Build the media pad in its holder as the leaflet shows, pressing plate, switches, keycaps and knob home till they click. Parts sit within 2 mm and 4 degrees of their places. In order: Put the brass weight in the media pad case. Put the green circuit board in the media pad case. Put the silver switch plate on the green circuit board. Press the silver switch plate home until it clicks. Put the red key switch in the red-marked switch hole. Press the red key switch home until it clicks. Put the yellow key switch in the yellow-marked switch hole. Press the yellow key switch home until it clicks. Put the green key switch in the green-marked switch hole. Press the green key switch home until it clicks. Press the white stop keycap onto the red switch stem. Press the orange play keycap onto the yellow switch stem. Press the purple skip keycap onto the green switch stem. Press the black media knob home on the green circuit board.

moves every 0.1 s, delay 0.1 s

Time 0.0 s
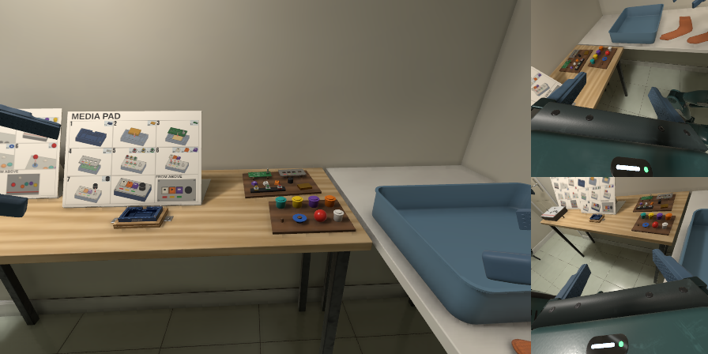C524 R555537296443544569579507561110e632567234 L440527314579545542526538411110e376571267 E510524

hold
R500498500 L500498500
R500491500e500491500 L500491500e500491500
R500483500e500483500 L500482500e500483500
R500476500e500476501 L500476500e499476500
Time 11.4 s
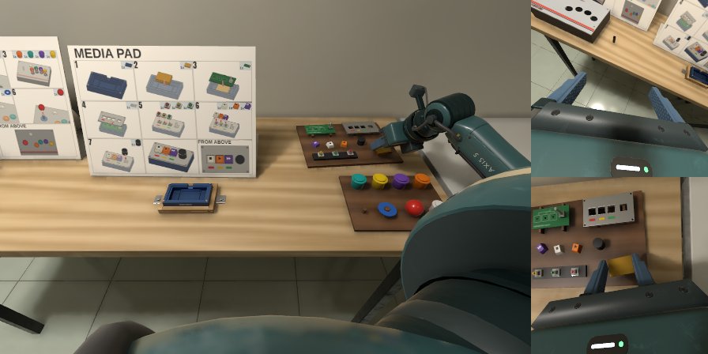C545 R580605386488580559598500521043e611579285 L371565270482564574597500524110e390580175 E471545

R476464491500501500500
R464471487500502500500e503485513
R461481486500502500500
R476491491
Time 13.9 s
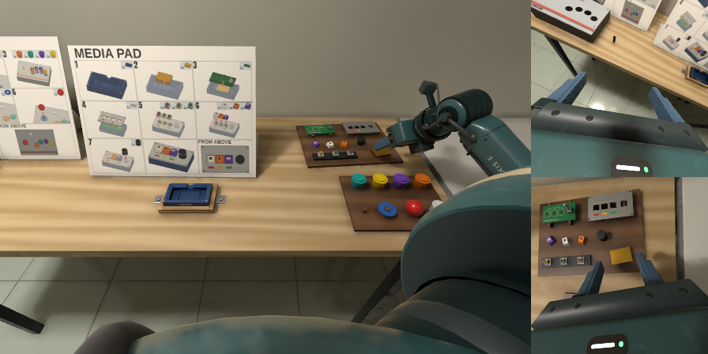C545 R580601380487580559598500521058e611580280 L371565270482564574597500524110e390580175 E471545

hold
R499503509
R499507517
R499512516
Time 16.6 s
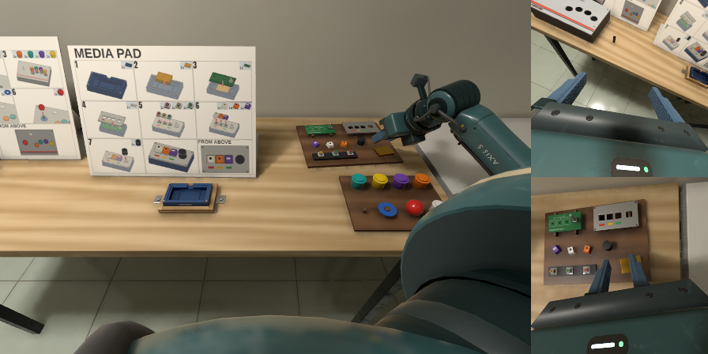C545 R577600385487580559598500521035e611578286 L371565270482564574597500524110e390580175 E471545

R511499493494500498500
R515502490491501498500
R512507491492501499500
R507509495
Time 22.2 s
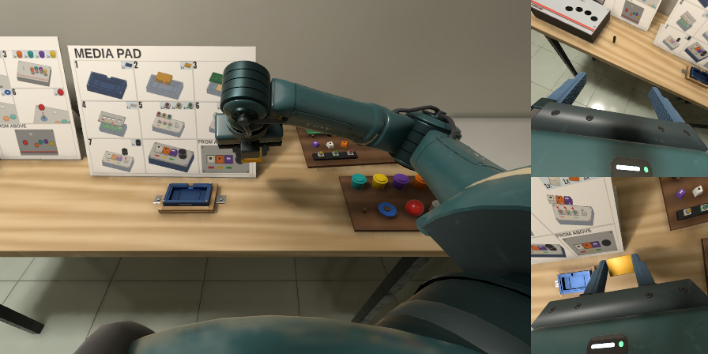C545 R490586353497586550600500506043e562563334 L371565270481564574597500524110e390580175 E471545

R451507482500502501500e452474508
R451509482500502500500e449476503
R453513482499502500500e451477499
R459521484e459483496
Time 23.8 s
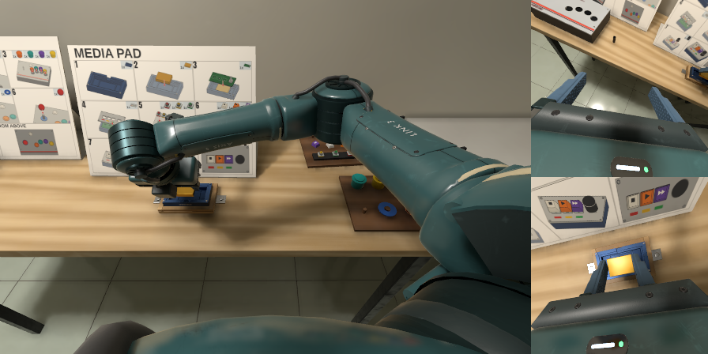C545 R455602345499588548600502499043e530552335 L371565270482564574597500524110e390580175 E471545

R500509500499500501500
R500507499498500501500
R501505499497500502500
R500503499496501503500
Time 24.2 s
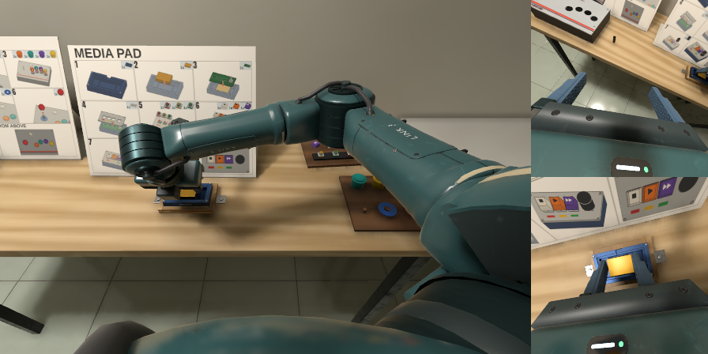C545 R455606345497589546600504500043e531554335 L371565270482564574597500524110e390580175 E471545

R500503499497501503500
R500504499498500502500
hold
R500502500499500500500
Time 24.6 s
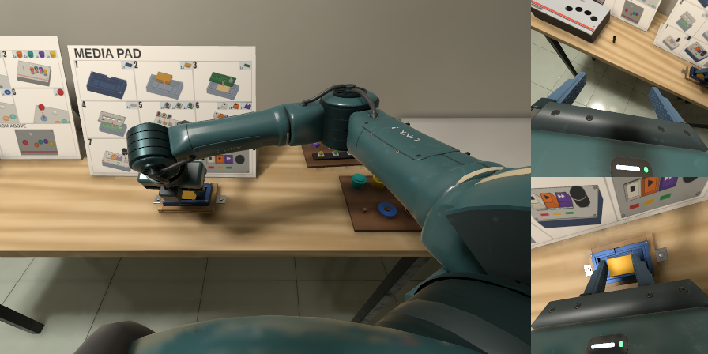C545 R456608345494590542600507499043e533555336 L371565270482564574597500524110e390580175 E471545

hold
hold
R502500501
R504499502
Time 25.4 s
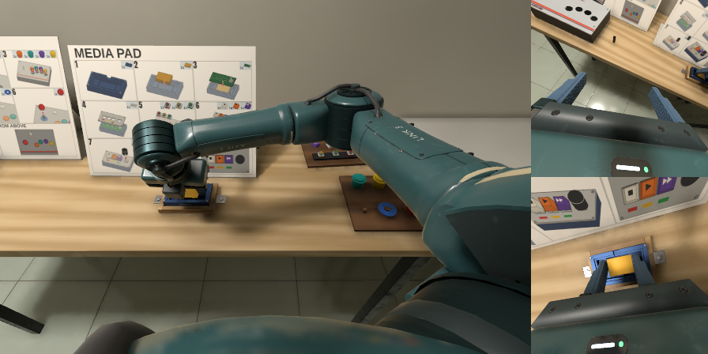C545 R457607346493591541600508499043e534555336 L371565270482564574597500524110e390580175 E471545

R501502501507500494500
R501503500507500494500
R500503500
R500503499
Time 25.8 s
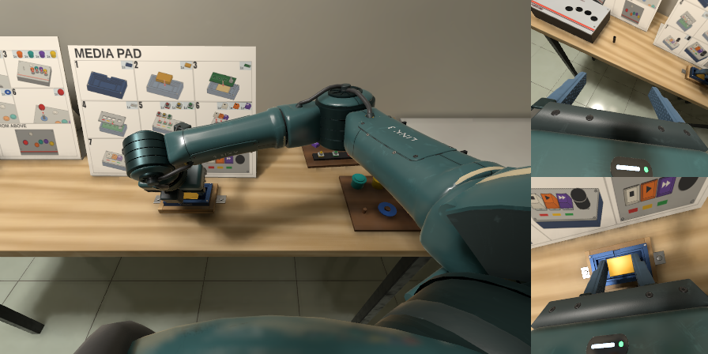C545 R457608346499587549600501500043e530555335 L371565270482564574597500524110e390580175 E471545

hold
hold
R500500500
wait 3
R500500500500500500510
R500500500500500500507
hold
hold
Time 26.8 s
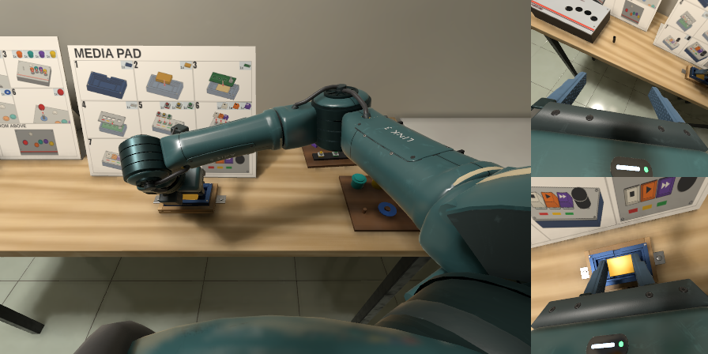C545 R456608346500587550600500500043e530554335 L371565270482564574597500524110e390580175 E471545

hold
hold
hold
R500495500
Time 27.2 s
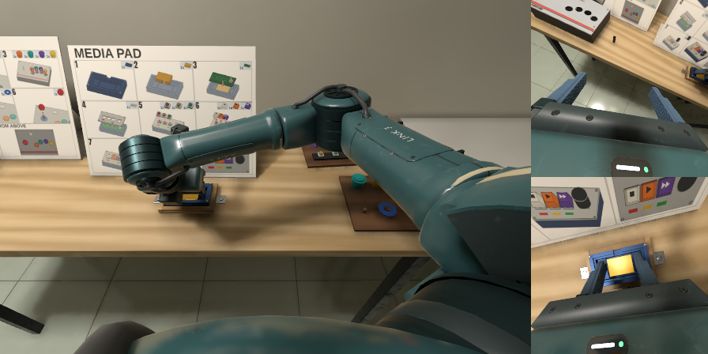C545 R456608346500587550600500500050e530554335 L371565270482564574597500524110e390580175 E471545

R500488500
R509479502501500500500
R521474504502500500500
R535477509503499500500
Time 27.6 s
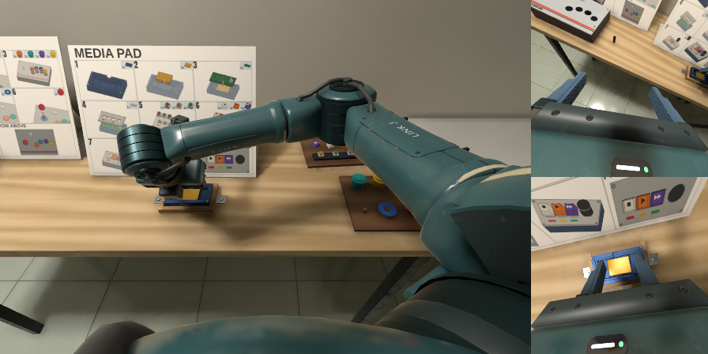C545 R459602346500586551600500500050e531552336 L371565270482564574597500524110e390580175 E471545

R544486511504499500500
R549493513504499500500
R550495514504499499500
R550496515505499499500
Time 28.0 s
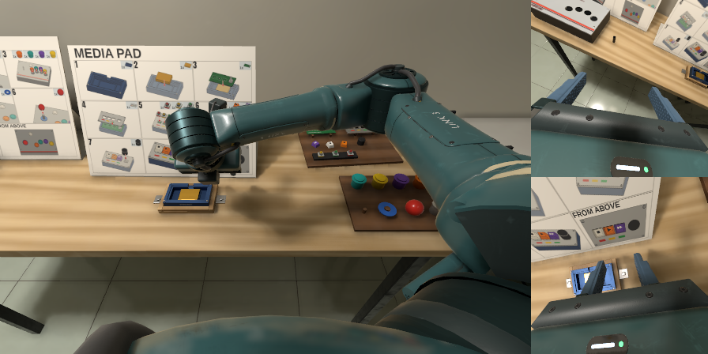C545 R477596351499583556600501502050e548549338 L371565270482564574597500524110e390580175 E471545

R550497516505499500500
R549498517504499500500e554492488
R548498518504499500500
R548498520504499500500
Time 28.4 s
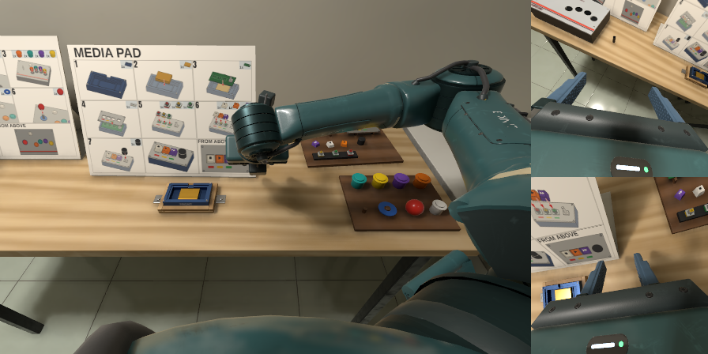C545 R498594358498579561600500503050e571546335 L371564270482564574597500524110e390580175 E471545

R548498521504499500500
R547499522504499500500
R546499524504499500500
R545500526504499500500e535492471
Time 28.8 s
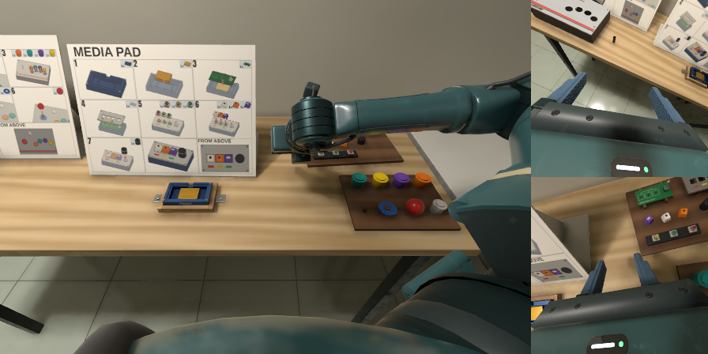C545 R518594367496575566600501505050e592544325 L371564270482564574597500524110e389580175 E471545

R544500528504499500500
R541500532504499500500
R539502534504499500500
R535502538503499500500
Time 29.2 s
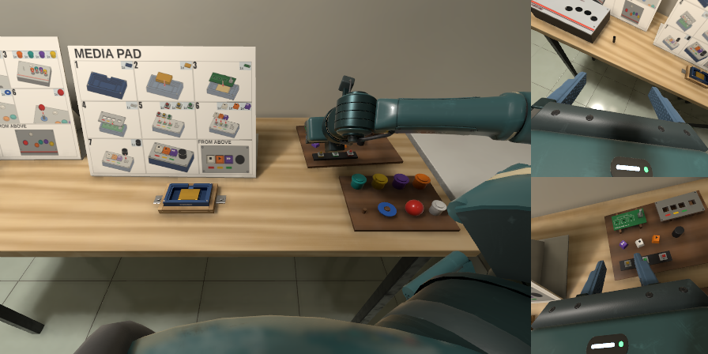C545 R536594380495571570600500507050e606542313 L371565270482564574597500524110e390581175 E471545

R531502542503499500500
R522502545
R514503545
R507507532501500500500
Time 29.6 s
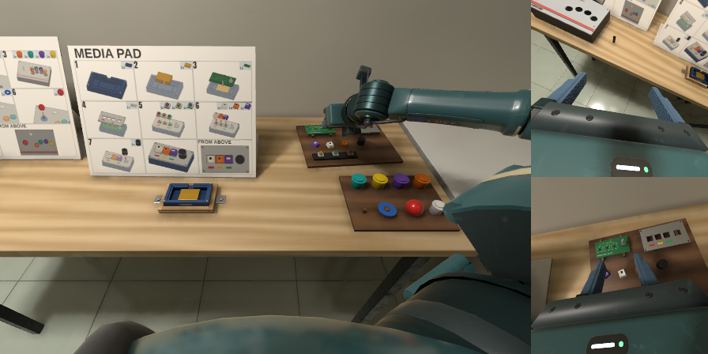C545 R548595398494569572600500508050e608542310 L371565270482564574597500524110e390580175 E471545

R502512514
R499511502
hold
hold
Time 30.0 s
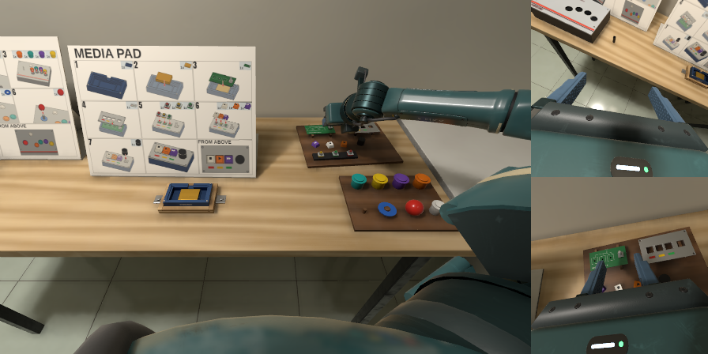C545 R549599404494568573600500508050e605543313 L371565270482564574597500524110e390580175 E471545

hold
R499503512500501500478
R499507524
R499513523
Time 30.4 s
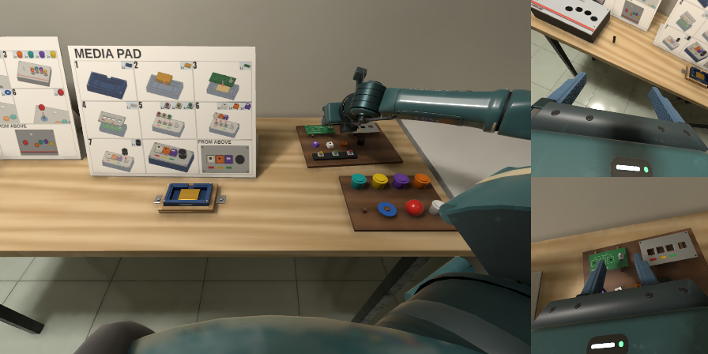C545 R549600407495568573600500507045e604544315 L371565270481564574597500524110e390580175 E471545

R500515514
R500513506
R500510502
hold
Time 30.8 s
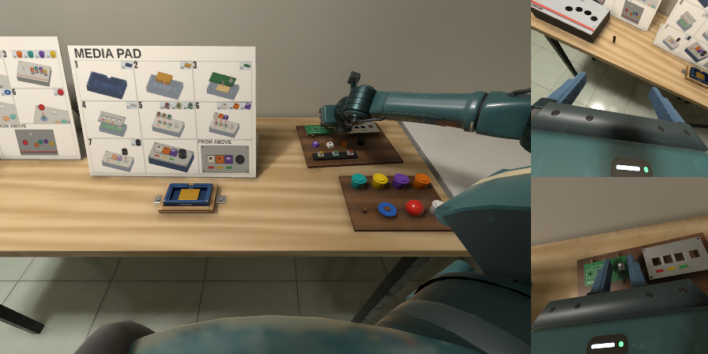C545 R549605412495568573600500507028e600546319 L371565270482564574597500524110e390580175 E471545

hold
hold
R500500500500500500472
hold
hold
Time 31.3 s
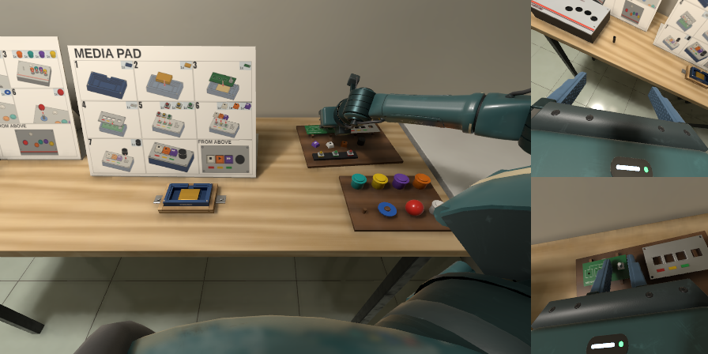C545 R549606412495568573600500507022e600546319 L371565270482564574597500524110e390580175 E471545

hold
hold
hold
R500496500
R500488500
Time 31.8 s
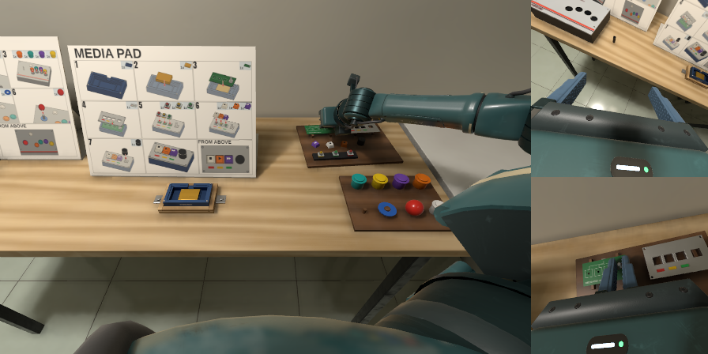C545 R549606412495568573600500507011e600546319 L371565270482564574597500524110e390580175 E471545

R499479492
R497473477
R492472464500501500500
R485476457
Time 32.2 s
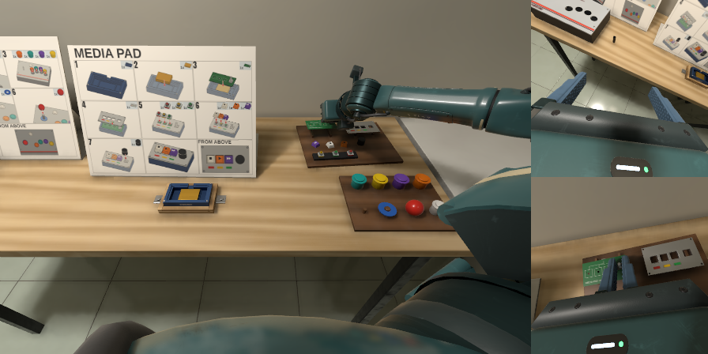C545 R548599408495568573600500507011e603544316 L371565270482564574597500524110e390580175 E471545

R478480456
R473483456500501500500
R468486458e496496506
R464488460500501500500e488496514
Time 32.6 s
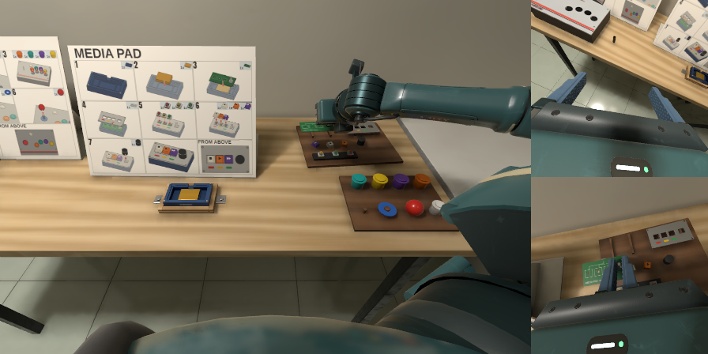C545 R540590390496568573600500506011e607542312 L371565270482564574597500524110e390580175 E471545

R461489463
R459492465500501500500
R457493466
R455495467500501500500
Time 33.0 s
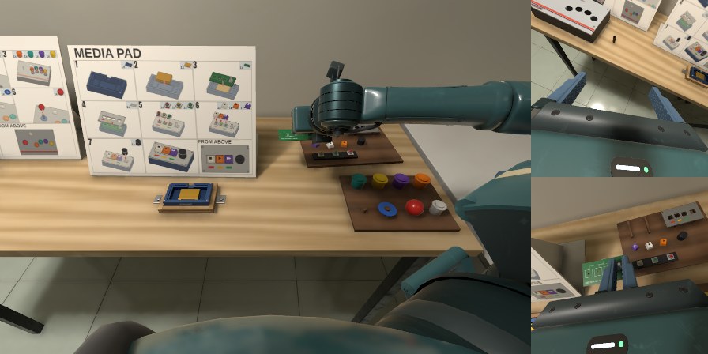C545 R524585374496568573600500505011e600542319 L371565270481564574597500524110e390580175 E471545

R455497469
R454499471500502500500e446502529
R453500472e443500526
R452501473e440497521
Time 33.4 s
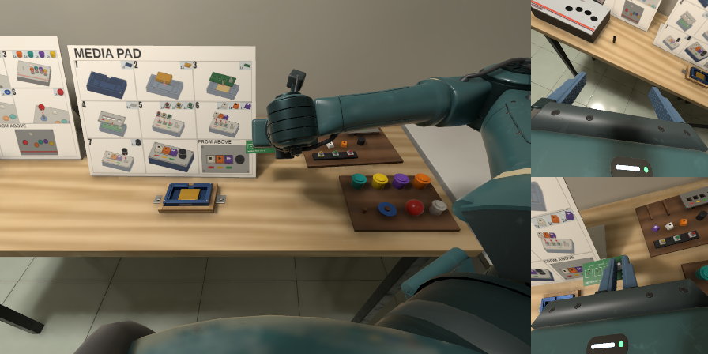C545 R505584360498568573600500503011e581543332 L371565270481564574597500524110e390580175 E471545

R451504474499501500500e436489516
R451506475e434479510 Le501499499
R452510476500501500500e435475504
R453513477e433477496
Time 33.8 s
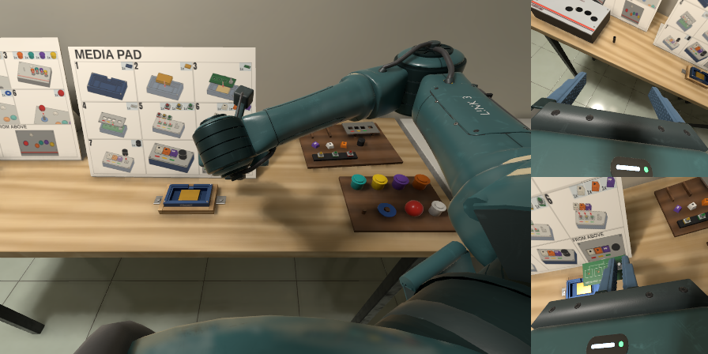C545 R485586349499568573600500501011e554539339 L371565270481564574597500524110e390581175 E471545

R457519481500501500500e441487492
R464529485e454505492
R477532490
R490526495
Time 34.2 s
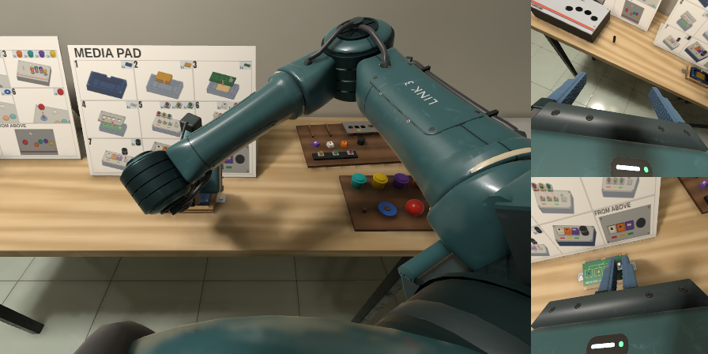C545 R467593341501568573600499499011e529534336 L372565270482564574597500524110e390580175 E471545

R498517498
R500507500
hold
hold
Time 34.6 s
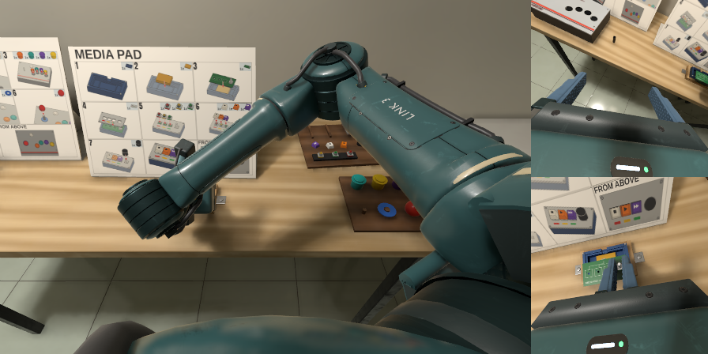C545 R464602339501568573600500500011e525540335 L371565270482564574597500524110e390581174 E471545

R500500506498500501500
R500501511497500502500
R501501514496501503500
R500502513496500503500
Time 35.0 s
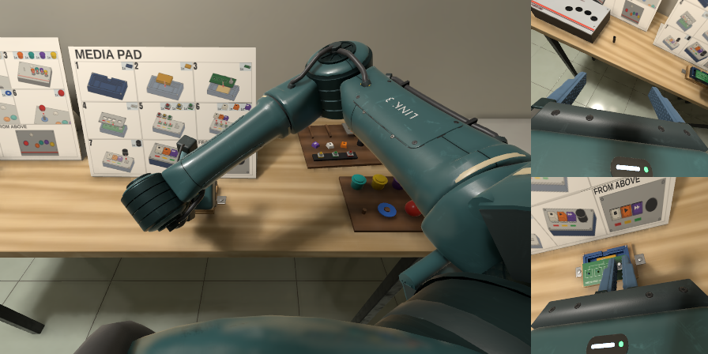C545 R464602342500570572600501500011e527540336 L371565270482564574597500524110e390581174 E471545

R500504508
R500506502499500500500
R500507500
R500507500
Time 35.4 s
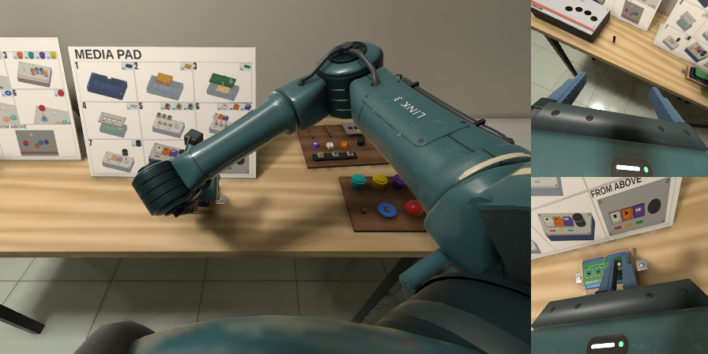C545 R464604345498573569600503499011e530540337 L371565270482564574597500524110e390581174 E471545

hold
hold
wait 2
R500500501
R500499501
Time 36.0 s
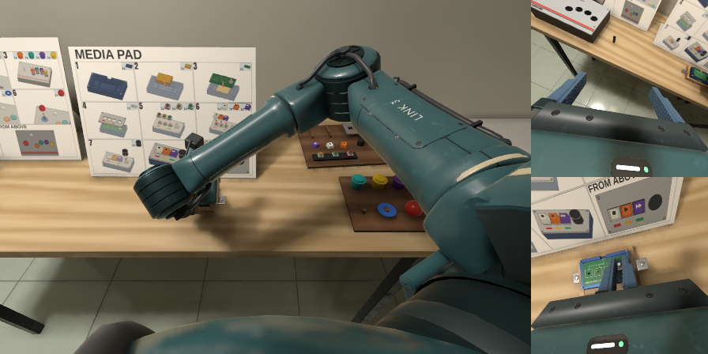C545 R464605345498573569600503499011e530541337 L371565270482564574597500524110e390581174 E471545

R501499503
R501500503
R501500502502500499500
R501501501504500498500
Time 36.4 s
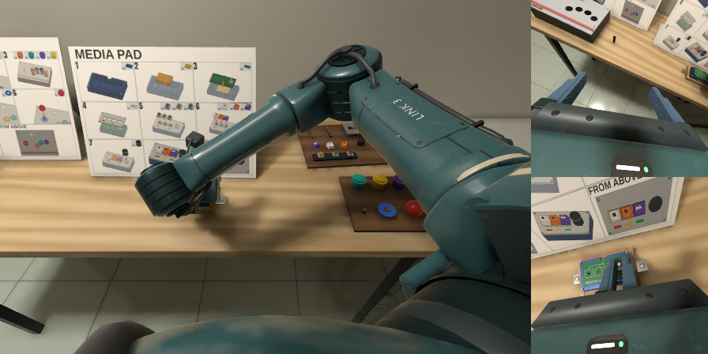C545 R464605346498573569600503499011e531541337 L371565270482564574597500524110e390581175 E471545

R500502500505500498500
R500502499504500498500
R500501499
R499500499
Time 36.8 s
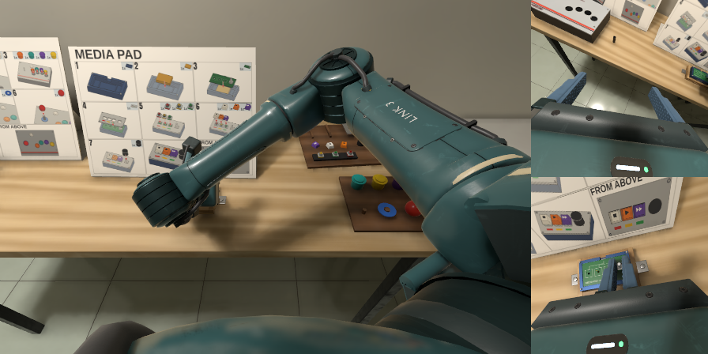C545 R464605346500568573600501499011e528542336 L371565270482564574597500524110e390581174 E471545

hold
R499501499
R500502499
hold
hold
R500500500500500500500
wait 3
R500500500500500500540
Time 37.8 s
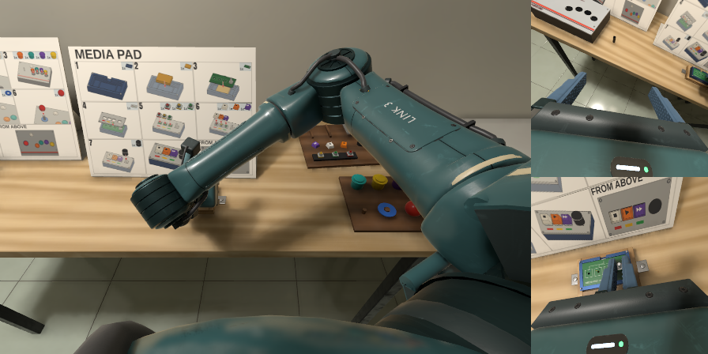C545 R464605346500568573600500499011e527542336 L371565270482564574597500524110e390581174 E471545

R500500500500500500540
R500500500500500500540
R500500500500500500540
R500500500500500500540
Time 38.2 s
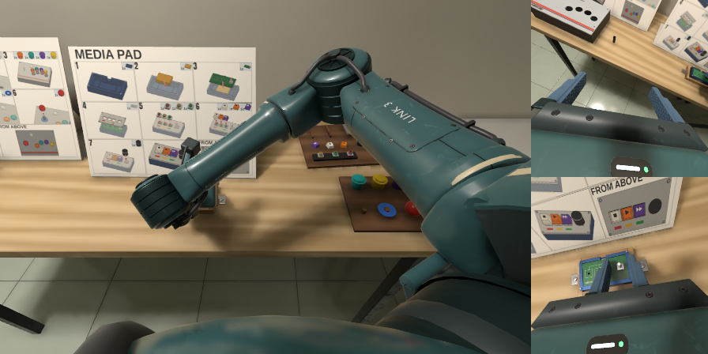C545 R464606346500568573600500499036e527542336 L371565270482564574597500524110e390581174 E471545

R500500500500500500540
R500500500500500500540
R500500500500500500540
R500500500500500500540
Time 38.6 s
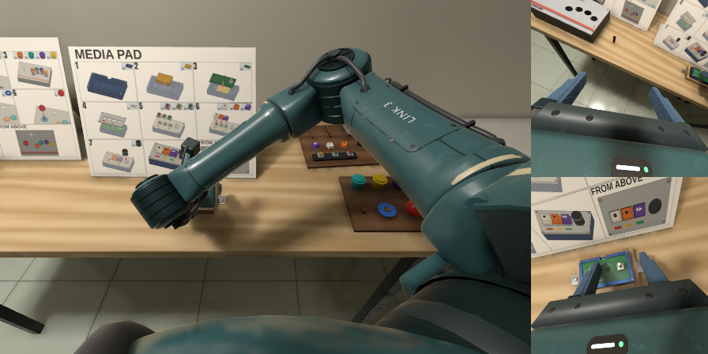C545 R464606346500568573600500499072e527542336 L371565270482564574597500524110e390581174 E471545

R500500500500500500534
hold
hold
hold
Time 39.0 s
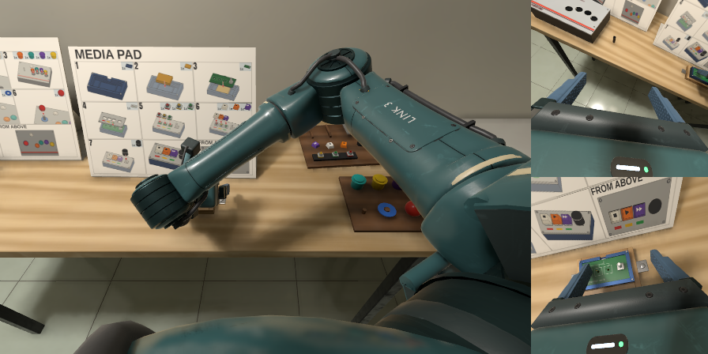C545 R464606346500568573600500499108e527542336 L371565270482564574597500524110e390581174 E471545

hold
R500497500
R500490500
R503480501
R511469505
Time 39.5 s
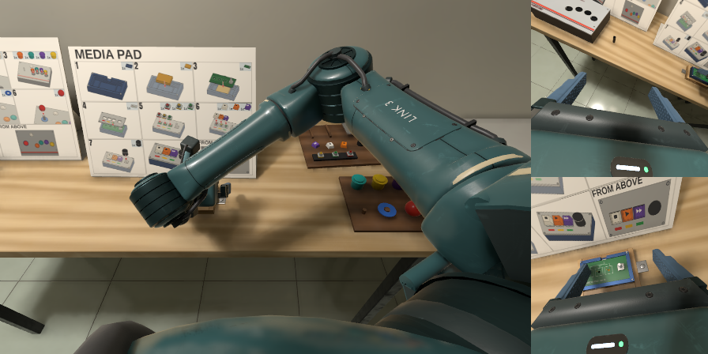C545 R464603346500568573600500499110e528540336 L371565270482564574597500524110e390581174 E471545

R522465511
R534471518500499500500
R543480522
R547486524e557487500
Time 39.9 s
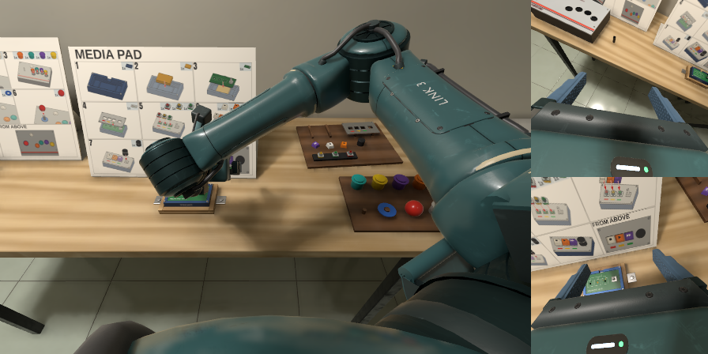C545 R473591350500568573600500500110e539533338 L371565270482564574597500524110e390581175 E471545

R547489524500499499500e558489496
R547491524e557493491
R548493524
R548496524500500500500
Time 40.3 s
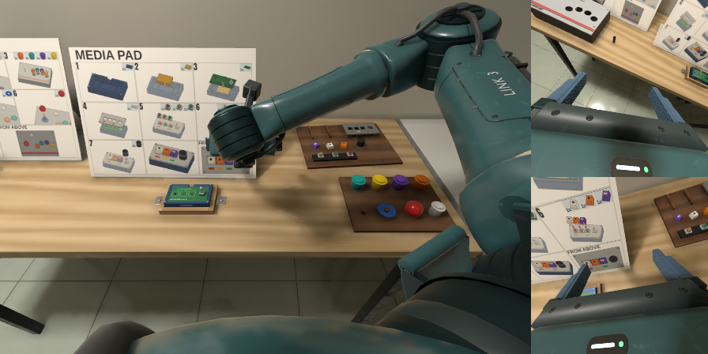C545 R492586360499568573600500502110e564529336 L371566270482564574597500524110e390581174 E471545

R548497525500499500500
R548498526
R547498526500499500500e548505472
R547500526
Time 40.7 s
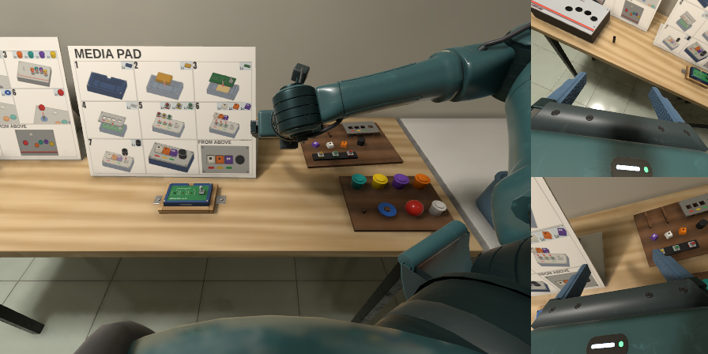C545 R513584371498568573600500503110e587531328 L371565270482564574597500524110e390580175 E471545

R547501526500499500500
R547502526
R547503527
R546505527500499500500
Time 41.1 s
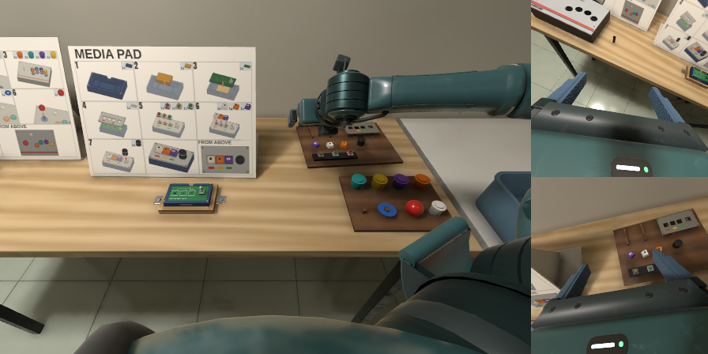C545 R533584382497568573600500504110e604535315 L371565270482564574597500524110e390581174 E471545

R546506528
R545507528
R545510529500499500500
R543513530
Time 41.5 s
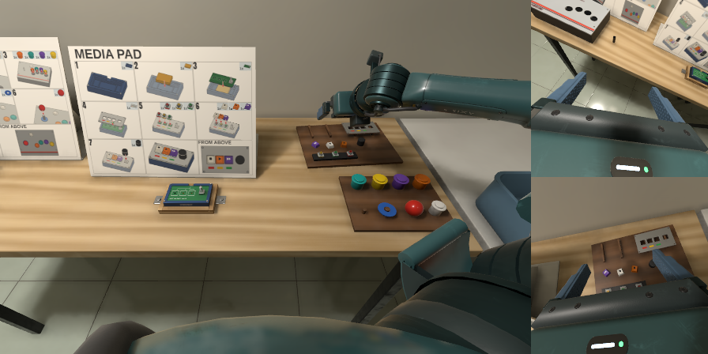C545 R552587394496568573600501505110e612539306 L371565270482564574597500524110e390581175 E471545

R540517531
R533522531
R523525526500500499500
R511523515
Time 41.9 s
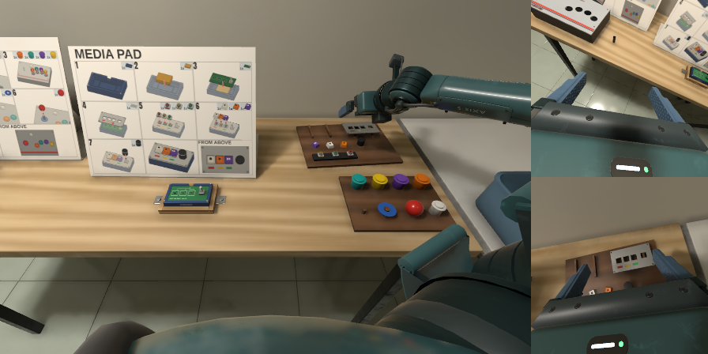C545 R569594407495568573600501506110e612540305 L371565270482564574597500524110e390581175 E471545

R502517505
R499508500
hold
hold
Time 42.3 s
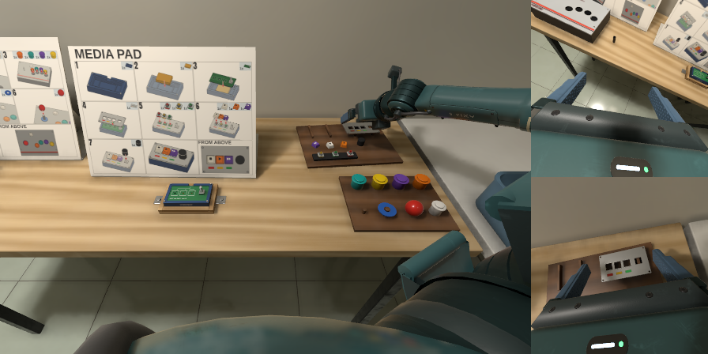C545 R571601411495568573600500506110e610540309 L371565270482564574597500524110e390581175 E471545

hold
R501503504500499500500e498497504
R502507508e495497507
R502511508e494498508
R502514504e495501507
